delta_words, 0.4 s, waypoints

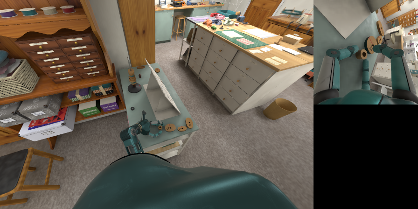R 20 655 315, 85 47 23, 45 -44 -77, 43, tips 0 -30 153, 25 15 152, -26 15 153. Base. Head -24 52. Camera 1462, 0 79 61, 100 0 0

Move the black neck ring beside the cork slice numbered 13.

R left 25 up 46 near 6 open 1t500499500i501500500m500500500 B500500500
